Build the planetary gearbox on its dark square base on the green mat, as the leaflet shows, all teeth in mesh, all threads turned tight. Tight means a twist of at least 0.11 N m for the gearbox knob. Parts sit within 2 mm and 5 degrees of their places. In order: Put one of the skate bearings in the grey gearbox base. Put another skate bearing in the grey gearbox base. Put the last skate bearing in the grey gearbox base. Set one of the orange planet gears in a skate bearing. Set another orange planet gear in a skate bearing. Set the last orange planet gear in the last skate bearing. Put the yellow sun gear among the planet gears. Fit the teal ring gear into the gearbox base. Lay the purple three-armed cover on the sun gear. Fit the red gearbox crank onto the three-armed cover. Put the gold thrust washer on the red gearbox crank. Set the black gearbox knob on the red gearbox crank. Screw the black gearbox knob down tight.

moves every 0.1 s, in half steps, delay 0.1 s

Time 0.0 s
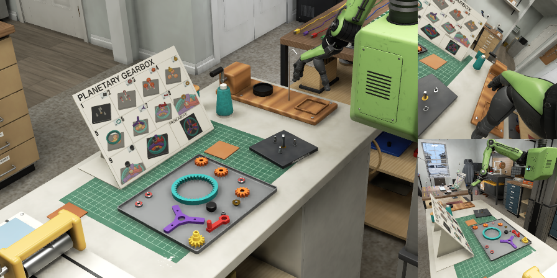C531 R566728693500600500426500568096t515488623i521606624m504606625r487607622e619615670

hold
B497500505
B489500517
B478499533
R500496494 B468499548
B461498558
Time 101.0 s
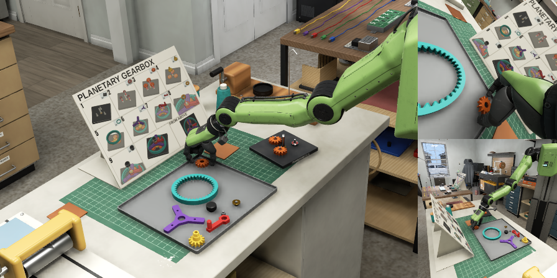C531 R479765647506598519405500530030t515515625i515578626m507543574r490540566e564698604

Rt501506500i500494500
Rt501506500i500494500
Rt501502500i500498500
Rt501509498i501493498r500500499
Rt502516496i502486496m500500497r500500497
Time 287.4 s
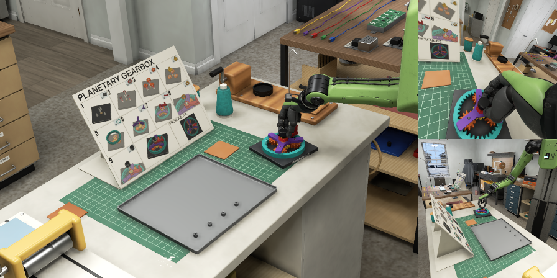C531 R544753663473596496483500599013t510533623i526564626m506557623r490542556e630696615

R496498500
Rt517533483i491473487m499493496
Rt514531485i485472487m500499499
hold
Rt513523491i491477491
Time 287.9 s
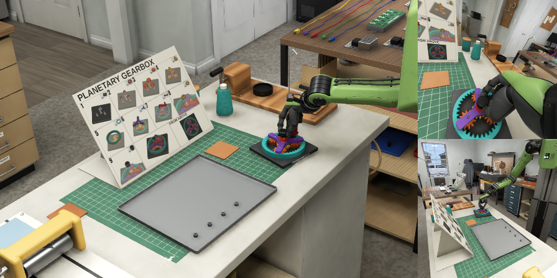C531 R544753663472596495485500599006t511535622i528565626m505547618r490543556e631696615

Rt506508498i500491498
Rt501499500i505499500m500501500
Rt501498500i504501500m500502501
Rt502497500i502503499m500504501
Rt502496500i501504499m500506501
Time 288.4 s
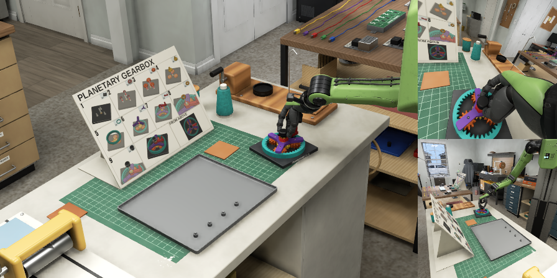C531 R544753663472596495485500599010t510532622i532566626m505547618r490543556e631696615

Rt504487501i498510499m500519505r500498504
Rt504476501i497515500m500536507r500499505
Rt503473501i496520500m501547507r500499505
Rt501482501i497516500m501536502r500499505
Ri495510499m501513500r500499505
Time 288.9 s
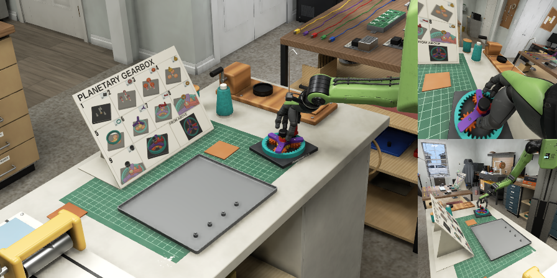C531 R543753663471596495484500599066t515506624i529586626m506588625r490542561e630696615

R503500499500500500500i496503500m500499501r500499504
Rm500495501
hold
R500498500
R500492500501500498500
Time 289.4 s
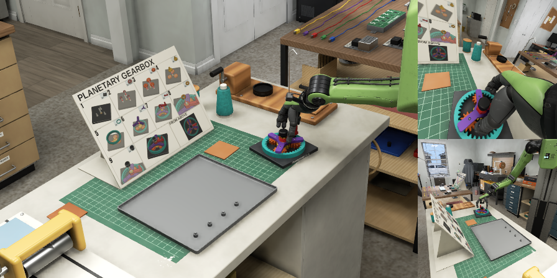C531 R544753663471596496484500599075t515502625i524592626m506592625r490540566e631696615

R498484499500502496500
R497474498501502494500
R497468498501502494500
R497456493501504491500
R497446489501502487500
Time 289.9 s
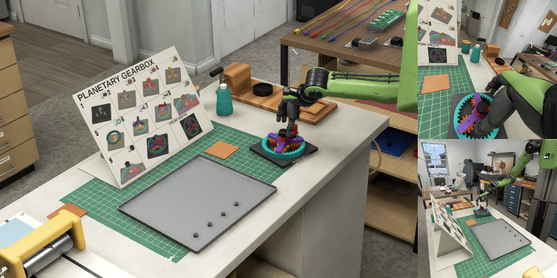C531 R543747663476597497486500599075t515502625i524592626m506592625r490540566e630696616

R497440482502498485500
R495438474502494485500
R494438464502486485500
R496444457502480485500
R495452455502476485500
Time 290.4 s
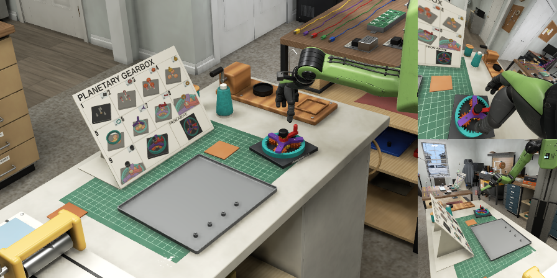C531 R543730656489599498480499598075t515502625i524592626m506592625r490540566e626695618

R495458455504472486500
R496468460503474488500
R496476467502480492500
R498486480500488496500
hold
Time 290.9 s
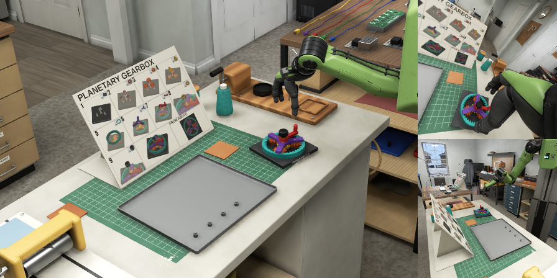C531 R543720646500600500459499591075t515502625i524592626m506592625r490540566e623697615

hold
hold
R497514512502498497500t500508500i500492500m500492500
R497530528504494493500t500511500i500489500m500488500
R496544545506488487500t500511500i500489500m500488500
R495552553507484485500t500510500i500488500m500488500
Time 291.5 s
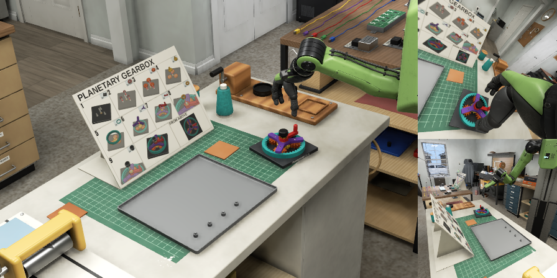C531 R542724649503600502456500590062t515508625i524585626m506585625r490540566e622697615

R495558553508478486500t500510500i500495500m500495500
R499560548510474487500i500494500m500495500
R500554535508478491500t500503500m500497500
R500546523505484496500t500502499i499497499
R500538512503490499500t501513497i499492498m500493498r500500498
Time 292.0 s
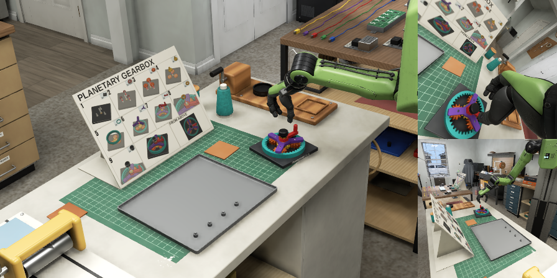C531 R542739662515598510440501580038t515520625i524573626m506574625r490540566e621696616

R502528504500494500500t500501500i500499500m501500500r500500501
R503514499500496500500i500501501r500500501
R501504498m500503501r500500501
Ri500502500
hold
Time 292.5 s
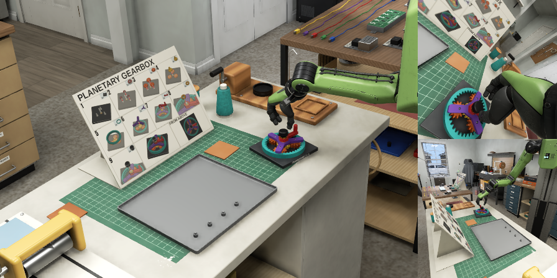C531 R542745664515598512435500576034t515523624i523571626m507572625r490540566e621697615

R500502500
R498510499500498500500
R497518498500494500500
R497522498500494500500
R499526497500494500500
R500522500500494500500
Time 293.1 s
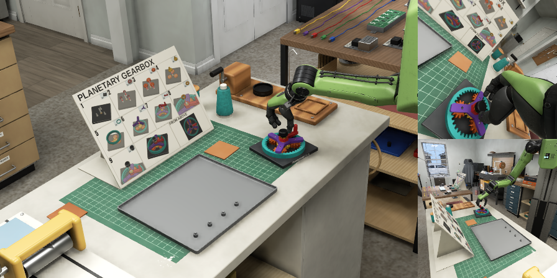C531 R541749663514598513433500574036t515522624i524572625m506572625r490540566e621698614

R500516500500496500500
R500508500
hold
hold
hold
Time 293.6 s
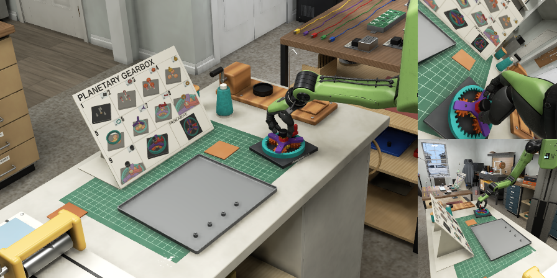C531 R541753663514598513431500572036t515522624i524572625m506572625r490540566e621698613

R501498498t500506500i500496500m500495500
R502498497
Ri500496500m500495500
Rt500505500i500495500m500495500
Rt500499500m500495500
Rt500499500i500495500m500498500
